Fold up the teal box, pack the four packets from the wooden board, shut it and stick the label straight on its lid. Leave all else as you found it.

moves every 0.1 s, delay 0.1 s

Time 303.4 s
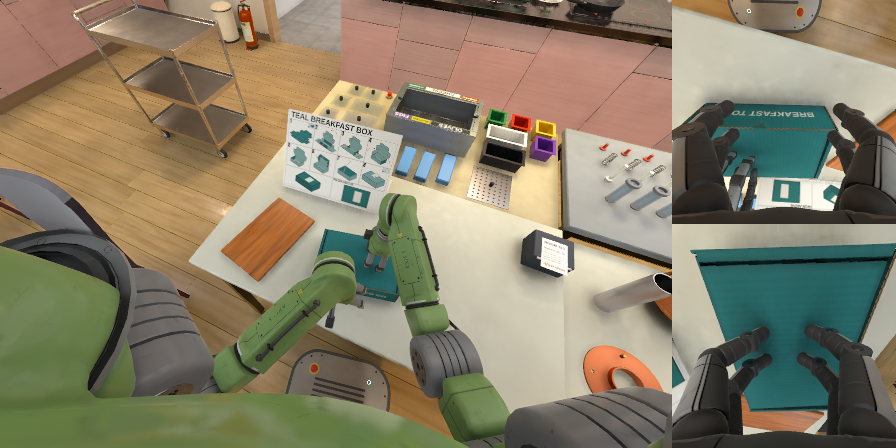C558 R528685336490599502478500402038t518477646i518531648m482523647r482477647e546629259 L501678304504598517402500521110t518563647i518437646m482437646r482563646e441629244

R502491500501500500500i500497500 L496497510498507501500t500492500i500509500m500510500r500491500
R506482502504501499500i500496500 L491495521495515502500t500489500i500512500m500512500r500487500
R522484509510506494500i500494499 L485493534492523503500t500491500i500505500m500506500r500494500
R538494514517511490500i500495498 L481491544491529504500i500505500m500505500r500495500
R545499517520512488500 L480490547492532504500t500503501i500507501m500508501r500493501
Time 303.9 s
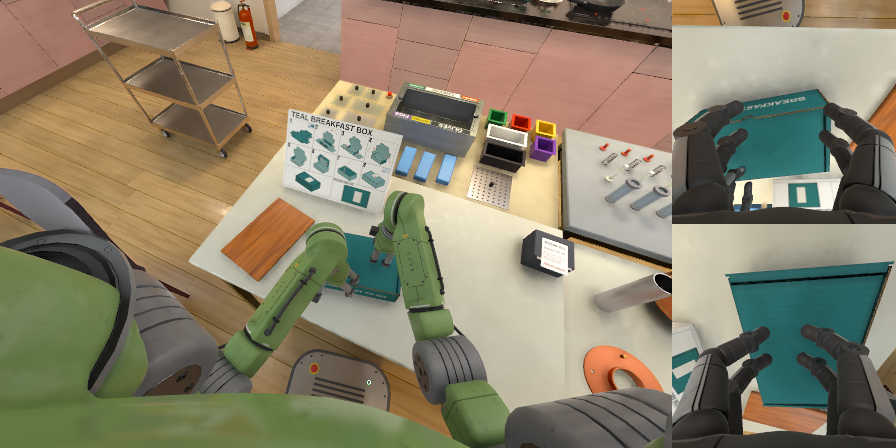C558 R535680339496599513473511405033t518477646i518526648m482523647r482477647e547629256 L496676316504600507412500547089t518552647i518447646m482447646r482552646e448629248

R547501518521513487500i500498499 L481489545493534504500t500491501i500526499m500526499r500475499
R547501518522513487500 L482490540496535503500t500500499i500501500m500500501r500499500
R546500517522512487500 L484493534499535502500t500494499i500504500m500503500r500497500
R547499515521512487500 L486494528503535500500t500503499i500488500m500487500r500512500
R548497513521511487500 L488494524506534499500
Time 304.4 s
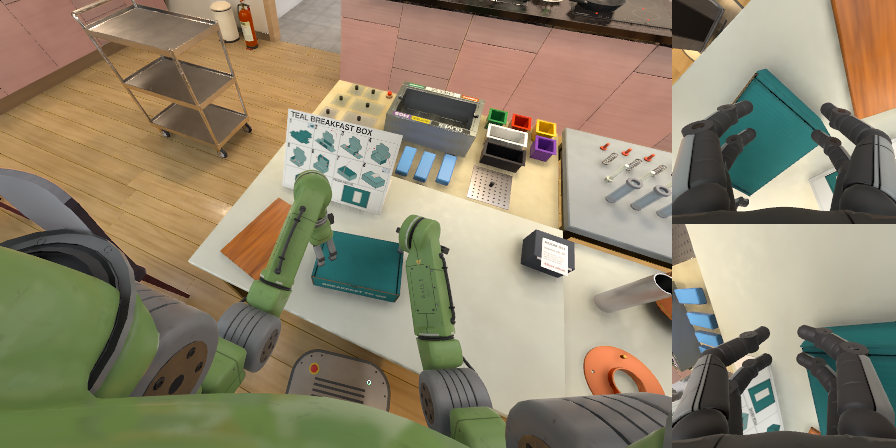C558 R562680349525585547460553425030t518477646i518523646m482523647r482477647e549636244 L486672338500600497459503591075t518548647i518457647m482458647r482543647e459627269

R549495510520508487500e501505491 L489495522506534498500t500502500e500513512
R549493508519506487500 L490495520506533498500
R550491505518505487500 L491496517505528498500m500499500
R550489503517504487500 L494497512504520499500
R550488502516503487500 L497499506502511500500
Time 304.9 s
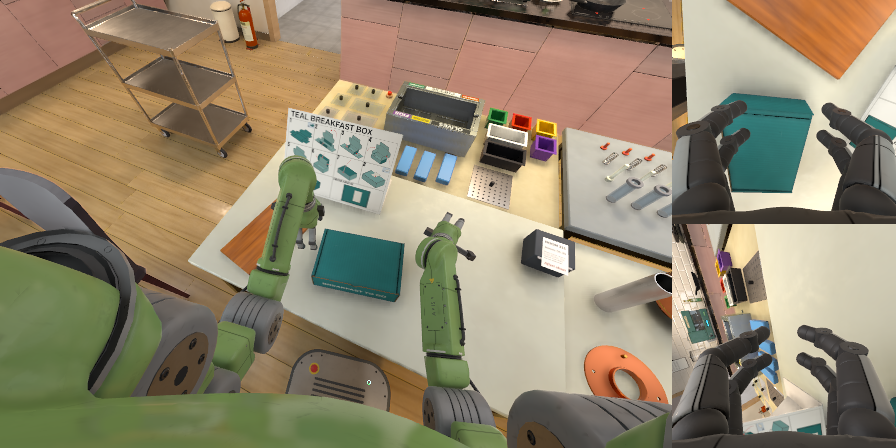C558 R590675355549556567467583454030t518477646i518523646m482523647r482477647e550639237 L480669350505600505516494599084t518550647i518450647m482450647r482549647e459632276

R550488501516503488500
R550488500516503488500 L500499499
R550489499515503488500
R550490495513502489500
R550491490512501491500
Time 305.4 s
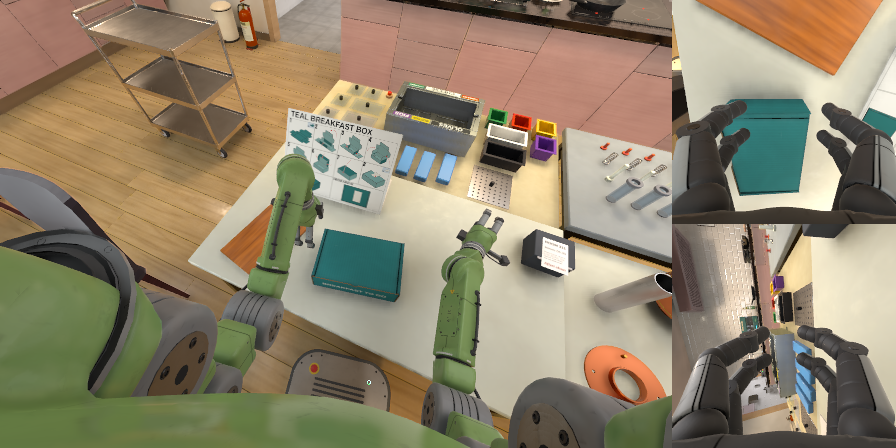C558 R620667355562521576487598483030t518477646i518523646m482523647r482477647e551643237 L480669351505600506522493597084t518550647i518450647m482450647r482549647e459632277

R549492483510500493500
R547493477507499495500
R545495472505498496500
R543495468503497497500
R538501464500496499500
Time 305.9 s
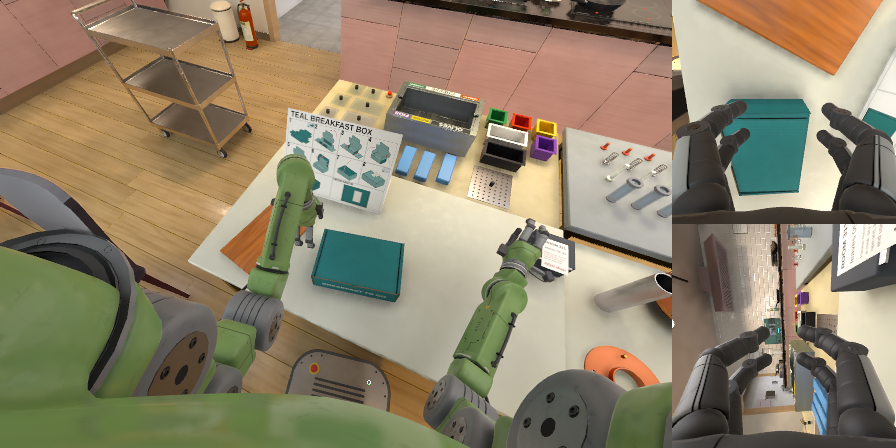C558 R646664343560506580496600496030t518477646i518523646m482523647r482477647e555643239 L480669351505600506522493597084t518550647i518450647m482450647r482549647e459632277

R533507462497495501500
R525515460493494504500e509491499
R518522458490493506500
R513527458488492507500
R511529461488492508500
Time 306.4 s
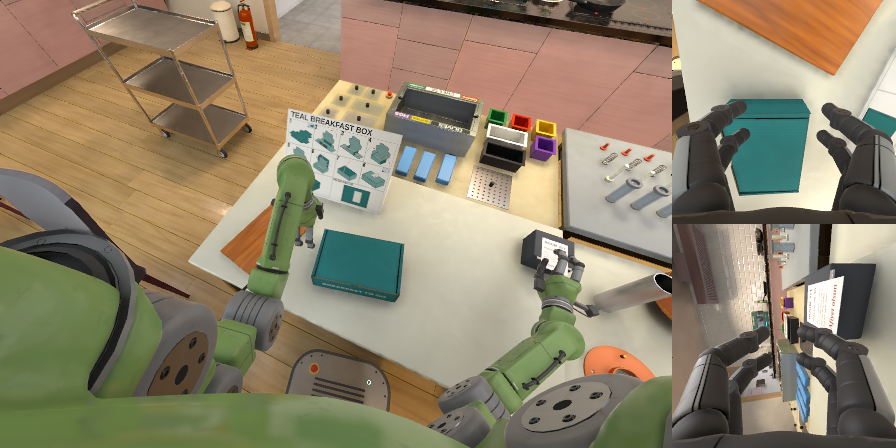C558 R659674321549521585490598481030t518477646i518523646m482523647r482477647e560638238 L480669351505600506522493597084t518550647i518450647m482450647r482549647e459632277

R512531476490494507500
R512532492492496504500
R510524504496498502500
R506514508
R502505507
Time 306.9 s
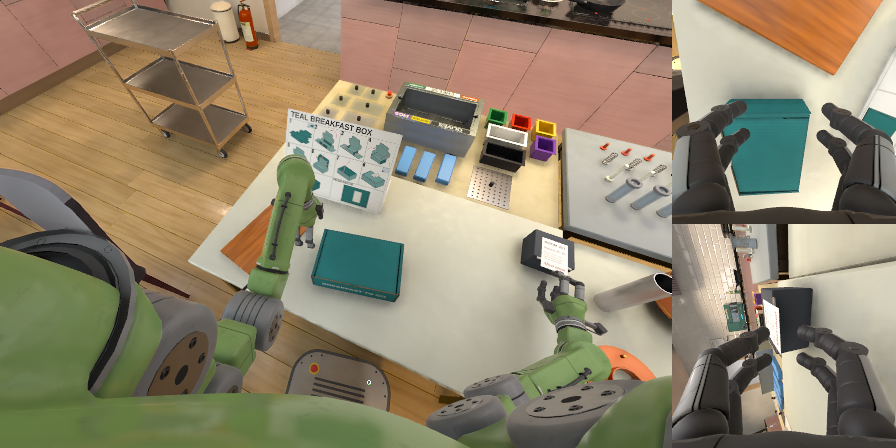C558 R664689317541534585485594470030t518477646i518523646m482523647r482477647e571637241 L480669351505600506522493597084t518550647i518450647m482450647r482549647e458632277

R501500505
hold
R499499500
hold
hold
hold
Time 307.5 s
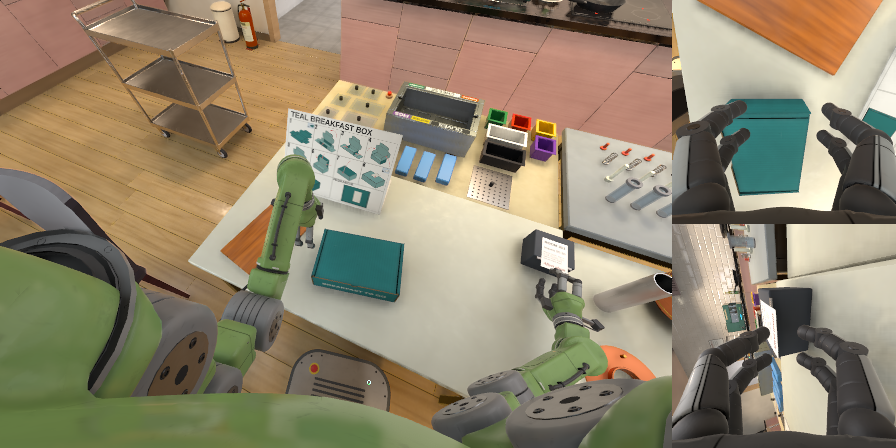C558 R665690318541534585485594469030t518477646i518523646m482523647r482477647e572637242 L480669351505600506522493597084t518550647i518450647m482450647r482549647e459632277

hold
R499498499 L498499499
R498498499
hold
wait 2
R502499505t500504500i500495500m500494500r500505500
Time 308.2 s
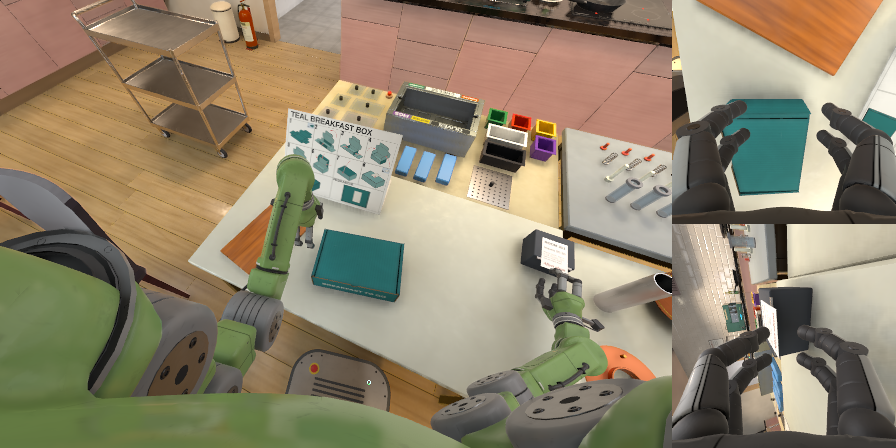C558 R664689318541534585485594469030t518477646i518523646m482523647r482477647e572637242 L480669351505600506522493597084t518550647i518450647m482450647r482549647e459632277

R505499510
R506499512t500504500r500505500
R506501512t500504500i500496500r500504500
R506500511t500506498i500490497m500489496r500510497
R505499510t500501500i500498500m500499500r500502500
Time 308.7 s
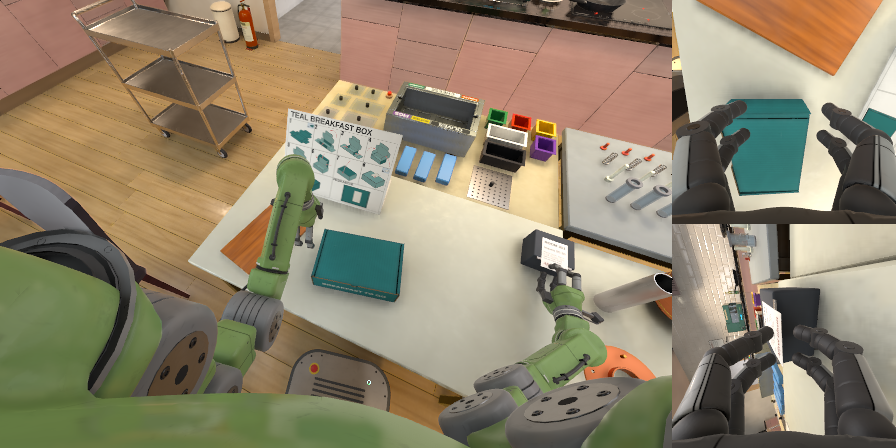C558 R668690324541534585485594470018t518483646i518517646m482517647r482483646e577636245 L480669351505600506522493597084t518550647i518450647m482450647r482549647e459632277

R502499506t500504499i500494498m500493498r500507498
Rt500499501i500503501m500504501r500497501
Rt500499501i500503501r500497501
hold
Rt500501501i500499501m500499501r500501501
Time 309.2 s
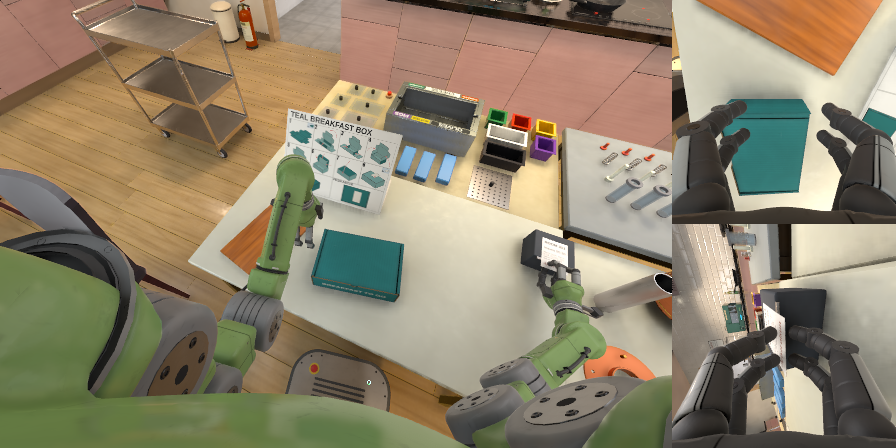C558 R669690326541534585485594469013t518485646i518514646m482514646r482486646e579635246 L480669351505600506522493597084t518550647i518450647m482450647r482549647e459632277

Rt500504500i500496500m500497500r500504500
Rt500505500m500496500r500505500
Rt500505500i500495500m500495500r500505500
Rt500505500i500496500r500505500
Rt500505500i500496500m500496500r500505500
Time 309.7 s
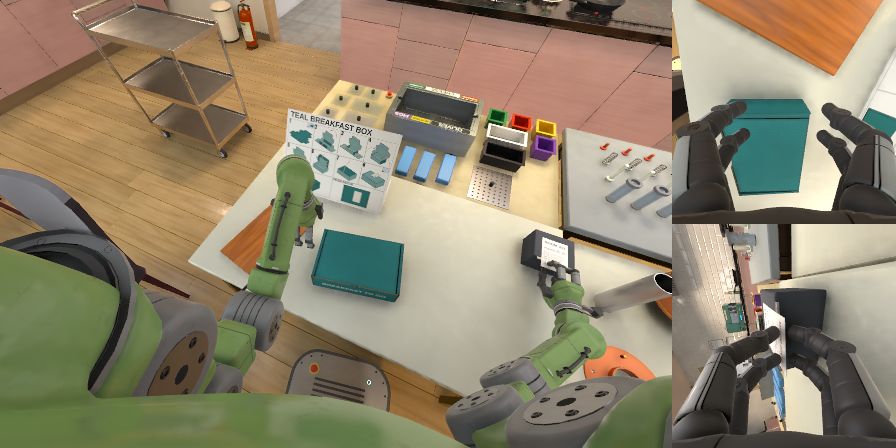C558 R669690326541534585485594469006t518489647i518512646m482511646r482489647e579635246 L480669351505600506522493597084t518550647i518450647m482450647r482549647e459632277

Rt500503500i500495500m500495500r500505500
Rt500499500r500500499
Rt500502499i500499499m500499499r500503498
Rt500507497i500495497m500495497r500509496
hold
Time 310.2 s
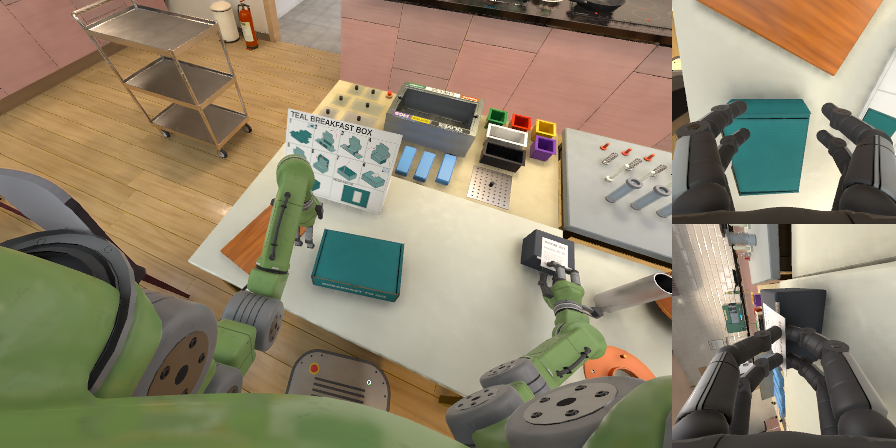C558 R669690326541534585485594470000t518492647i518507646m482507646r482492646e579635246 L480669351505600506522493597084t518550647i518450647m482450647r482549647e459632277

Rr500508497
R499499498t500505498m500495498
R497497494i500495498
R495494490
R492490484
R489485480i500494497m500493496r500505498
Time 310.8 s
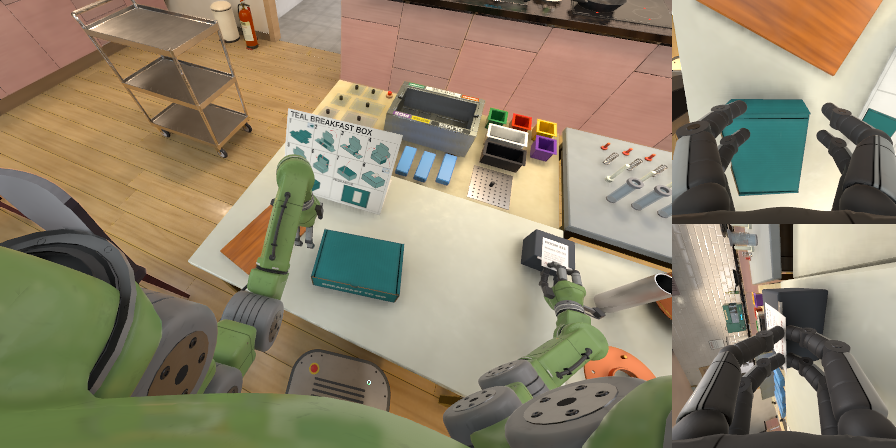C558 R668689325541534585485594469000t518494646i518507646m482508647r482494646e577635244 L479669350504600506522494597084t518550647i518450647m482450647r482549647e458632276

R489479479
R489476479501499499500
R485471478502499499500
R478468480503500498500
R468474497505501498500
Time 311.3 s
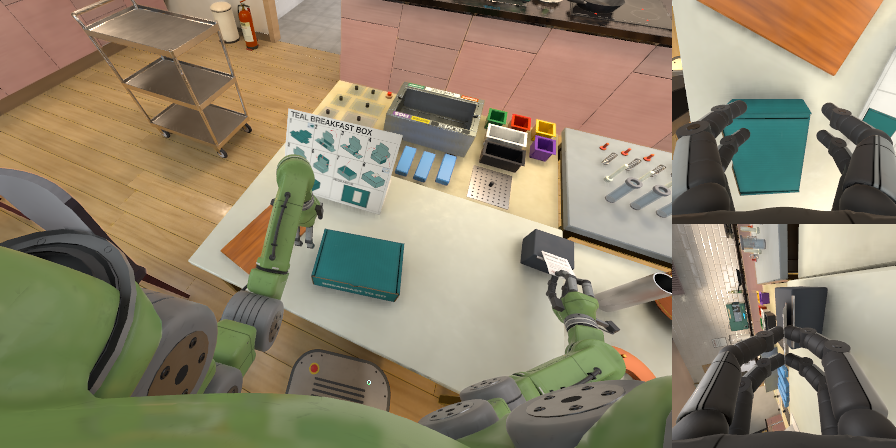C558 R662677314541533585486594470000t518494646i518507646m482507646r482494646e566635239 L480669351505600506522493597084t518550647i518450647m482450647r482549647e459632277

R459483517506501497500
R456491529506501497500
R457496534506501497500
R458498535505501497500
R458498535505501498500
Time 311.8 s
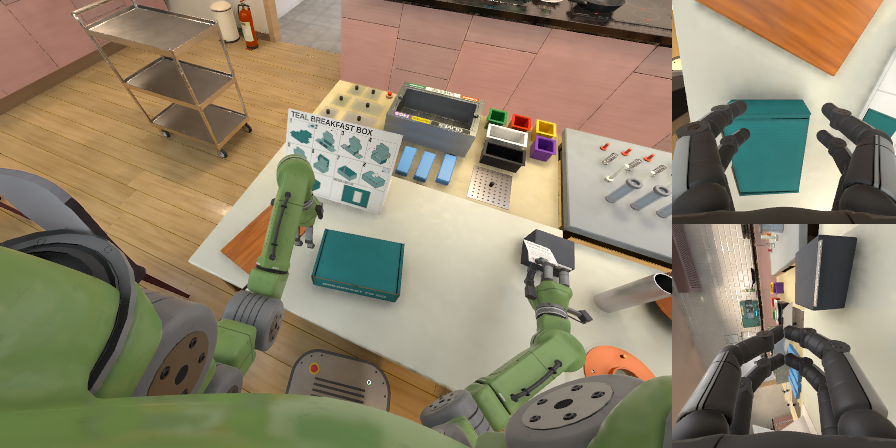C558 R640669325545523586490597480000t518494646i518507646m482507646r482494646e547636232 L480669351505600506522493597084t518550647i518450647m482450647r482549647e459632277

R458498534506501498500
R457497533506501497500
R456496531504501497500
R455495528504501498500
R452494524
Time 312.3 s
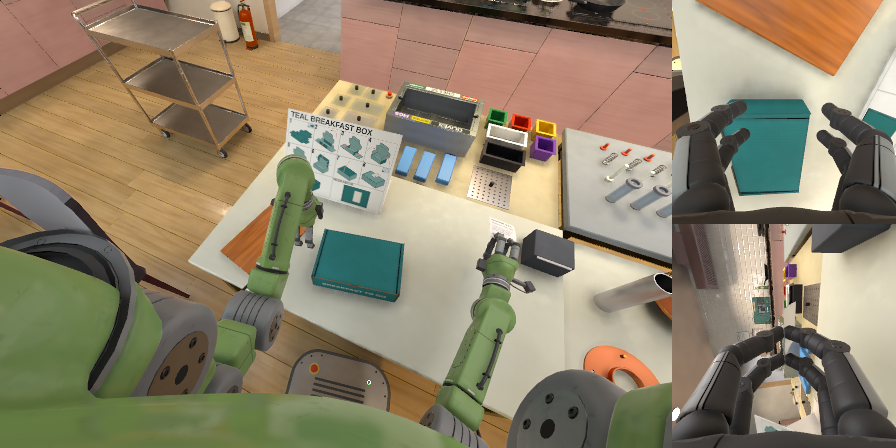C558 R618668341548514587493599487000t518494646i518507646m482507646r482494646e545639227 L480669351505600506522493597084t518550647i518450647m482450647r482549647e459632277

R450493520502500499500
R449492514501500500500
R448491509
R447491503499499501500
R447491499497498501500
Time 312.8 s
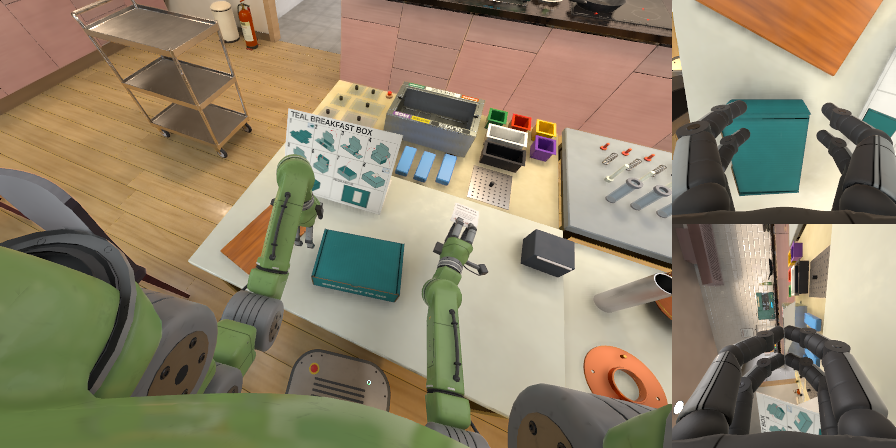C558 R591664351549511586494599490000t518494646i518507646m482507646r482494646e548642222 L480669351505600506522493597084t518550647i518450647m482450647r482549647e459632277

R447493495496497502500
R448495492495496502500
R449497487493495503500
R449500483492494503500
R450502480492493504500
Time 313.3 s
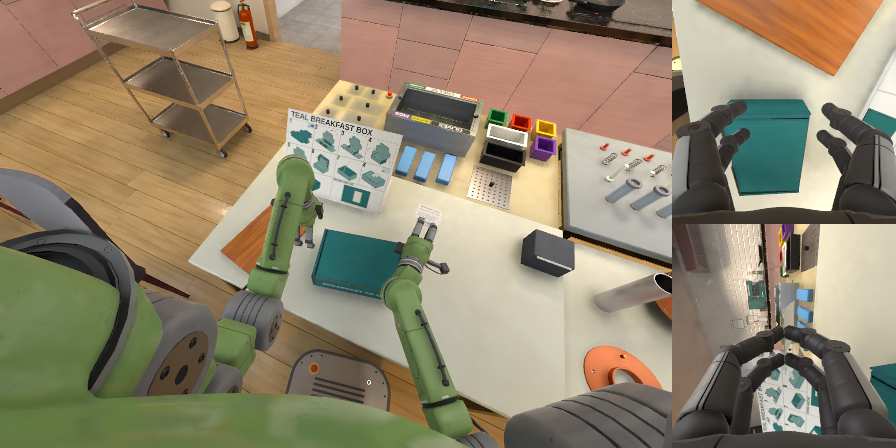C558 R562661348544521587492598481000t518494646i518507646m482507646r482494646e554639219 L480669351505600506522493597084t518550647i518450647m482450647r482549647e459632277

R452502479491492504500
R453503478490492504500
R453503477491492504500
R452503477491492504500
R454503478491492504500i500493497m500494498r500504499
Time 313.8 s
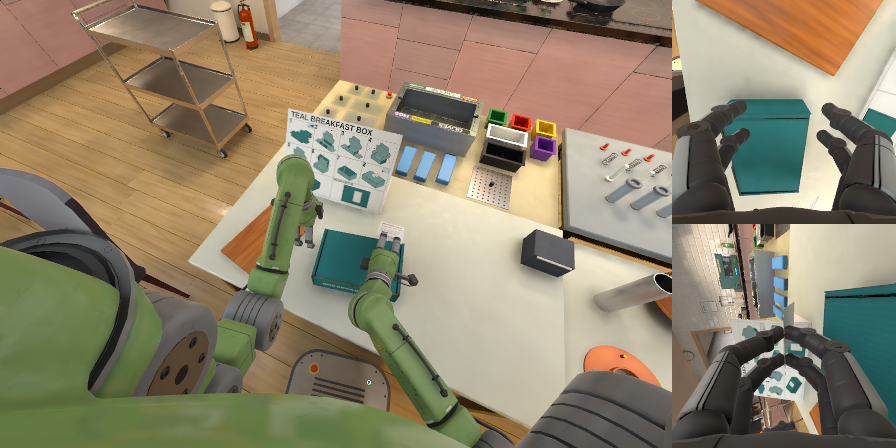C558 R534663336530538588489592464000t518494646i518507646m482507646r482494646e561636219 L480669351505600506522493597084t518550647i518450647m482450647r482549647e459632277

R462502482492493503500
R472501487494495502500
R485500493
R496500498499499501500
hold
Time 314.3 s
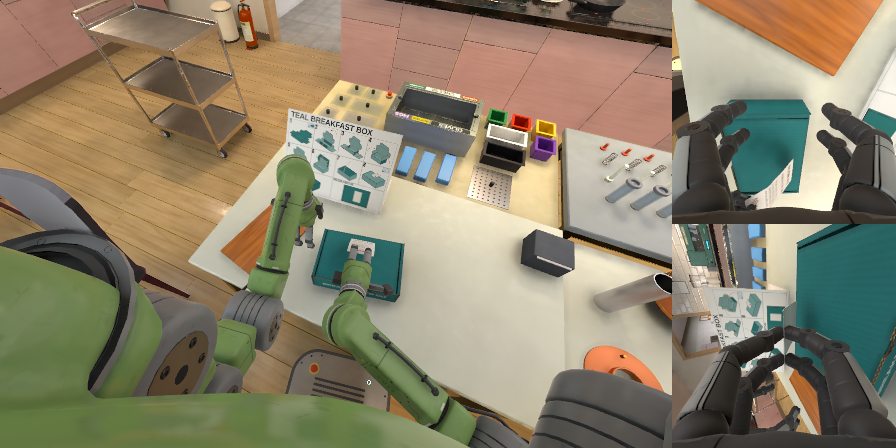C558 R516665328519550585490587452000t518494646i518507646m482507646r482494646e562635224 L480669351505600506522493597084t518550647i518450647m482450647r482549647e459632277

hold
hold
R500499499
hold
R501500499
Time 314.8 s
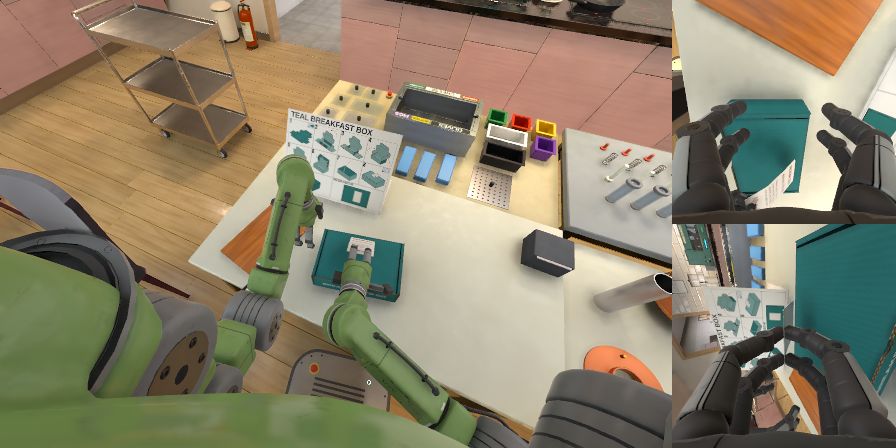C558 R516665328518550585489587451000t518494646i518507646m482507646r482494646e562635224 L480669351505600506522493597084t518550647i518450647m482450647r482549647e459632277

hold
R500499499
hold
hold
R500508500 L503507494
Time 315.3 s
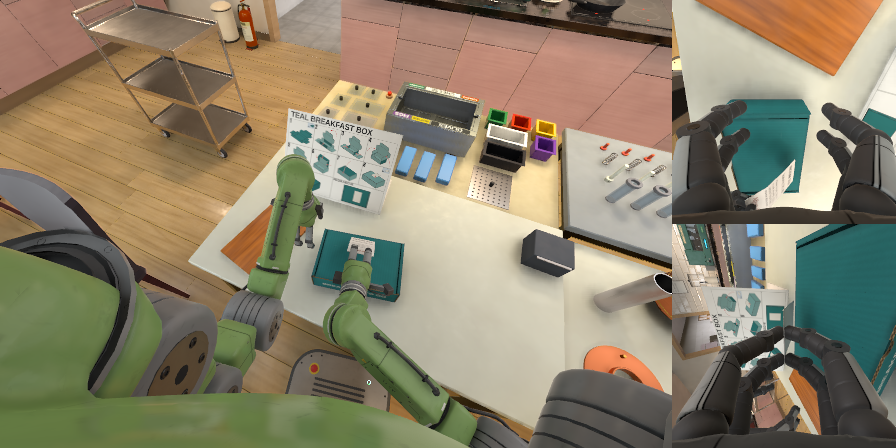C558 R516665328518550585489587451000t518494646i518507646m482507646r482494646e562635223 L480669351505600506522493597084t518550647i518450647m482450647r482549647e459632277

R500516500 L506515489499500499500
R500518498 L509522485497500499500
R500516496499500500500 L510525483497500500500
R499515494495500501500 L508521487498500500500
R499513494490500502500 L504515493499500499500
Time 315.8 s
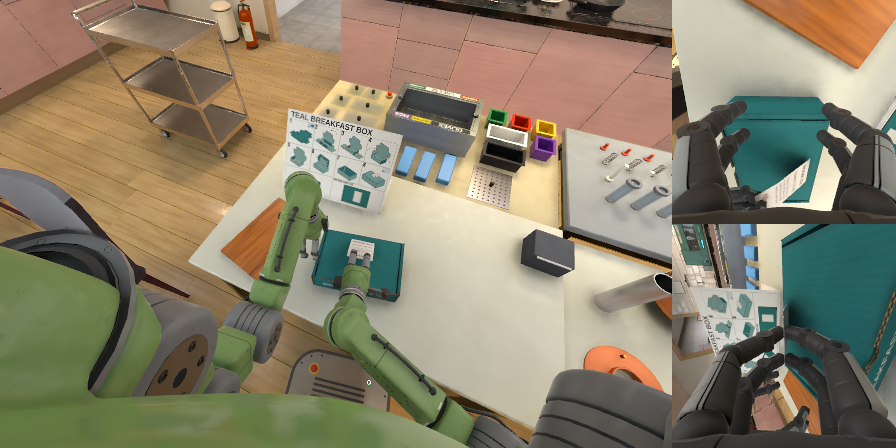C558 R516674327519551584489586450000t518494646i518507646m482507646r482494646e562636224 L484679344505600502521497598084t518550647i518450647m482450647r482550647e459636272

R500510496486500503500 L502511497
R500508498484500504500 L500511498
R499506499483500504500 L500510499
R500504500483500504500 L500509499
R501503501483500504500
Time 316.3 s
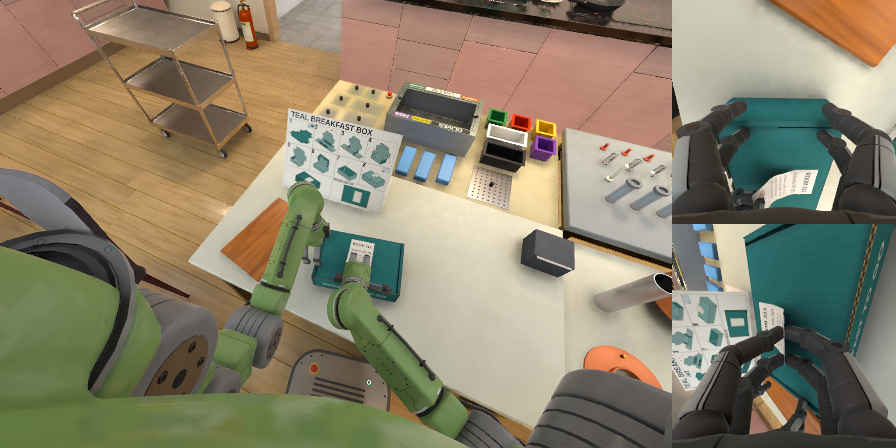C558 R516680326514576564483565426000t518494646i518507646m482507646r482494646e556635227 L485686344506600502522497598084t518550647i518450647m482449646r482549646e458638271

R500503501483500503500 L499503498
R500504501484500503500
R500503502487500503500 Lr500501500
R500501501492500502500 Lm500501500
Rt500503499m500493497
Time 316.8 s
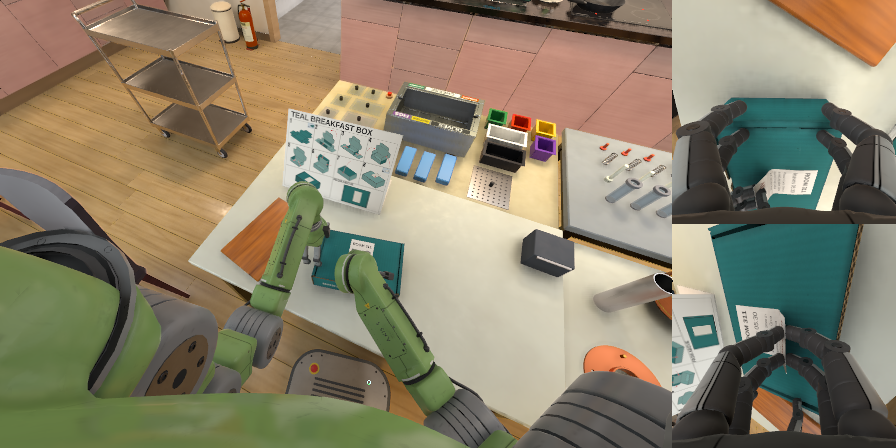C558 R516682326509589544481545413000t518494646i518507646m482507646r482494647e550633233 L485686344506600502521497598084t518550647i518450647m482449646r482549646e458638271

hold
Lm500502501r500502501
Rt500502499i500495497m500495497r500504498
R501500500496500501500t500501499i500498499m500498499r500501499
R501500502490500502500t500499500i500501500m500501500r500499500
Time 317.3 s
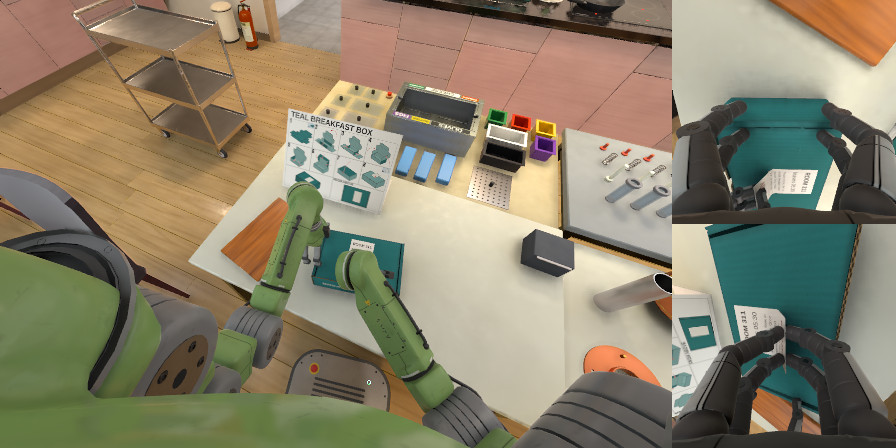C558 R516682326509590542481543412000t518494646i518507646m482507646r482494646e550633234 L485686344507600502522497598084t518550647i518450647m482450646r482549647e458638271

R501500504486500503500i500501500m500501500r500499500 Lr500502500
R501501504483500503500t500498500i500502500m500502500r500498500
R502502505482500504500t500497500i500503500m500502500r500497500
R502502506482500504500t500493500i500506500m500506500r500493500
R502504505482500504500t500489500i500512500m500511500r500488500
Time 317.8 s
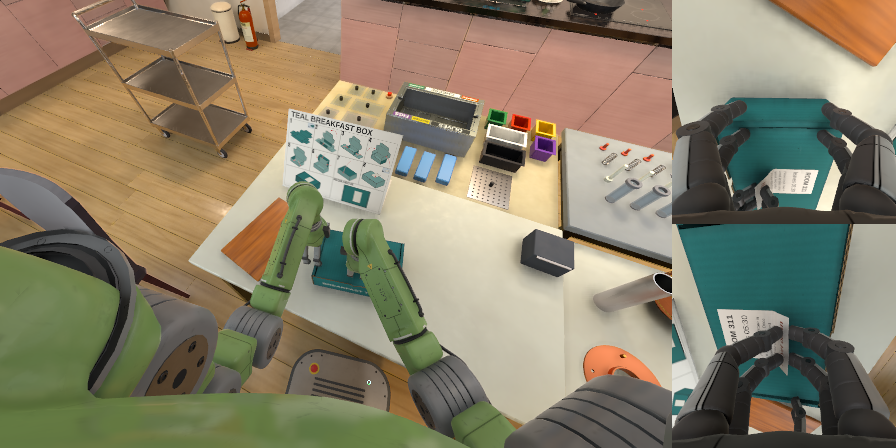C558 R516682328502599511478511403006t518490646i518512646m482511647r482490646e544628250 L485686344507600502522497598084t518550647i518450647m482450647r482550647e458638271

R502505505482500504500t500485500i500519500m500515500r500485500
R501504504483500504500t500483500i500524499m500517500r500483500
R501504503485500503500i500522499
R500504500488500502500i500519499r500490500
R500504498491500500500t500495501i500516500r500493501 L499503498500500501500m500503501r500502500
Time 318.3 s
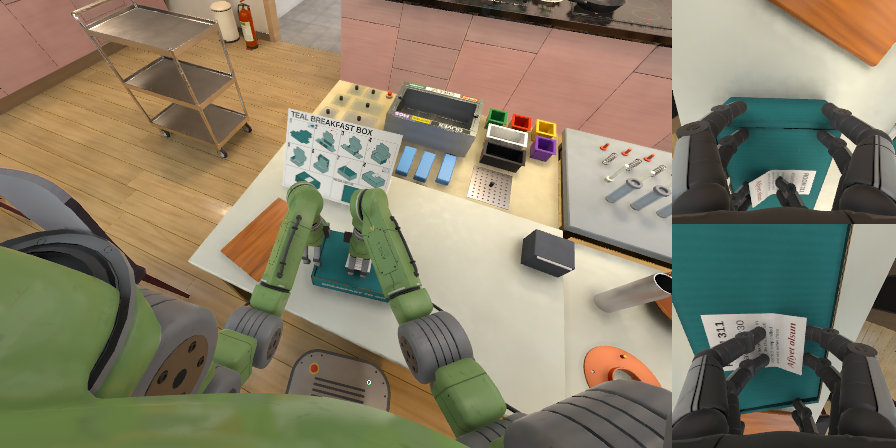C558 R517684329497599483479483404041t518473646i518530645m482530647r482474646e541623264 L485686344507600501522497598084t518550647i518450647m482449646r482550647e458638270

R500504496i500502501r500494501
R500504494t500498501i500499501m500498500r500497501
R500504493t500503500i500491501m500493499r500505500
R499505493501500499500t500505499i500492500r500507499
R499504493502500499500m500494499
